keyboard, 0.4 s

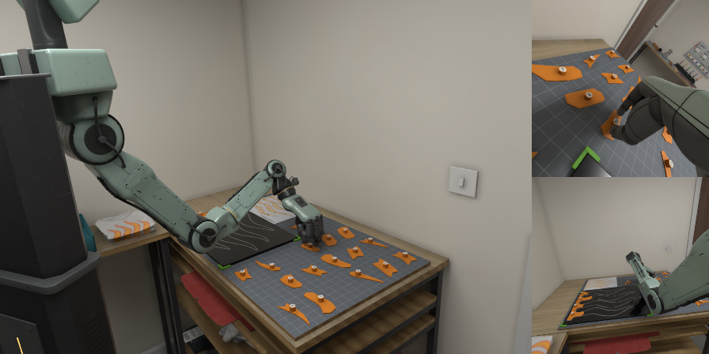R 109 587 1148, 2 100 -2, 72 -3 -69, 12, tips 20 34 149, 20 79 150, 8 52 89, -13 48 79. Base. Camera 628, -2 29 96, 100 7 0

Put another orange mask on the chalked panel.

> f6 x9 thumb 0 3 0 index 1 -7 1 middle 0 0 1 ring 0 0 2
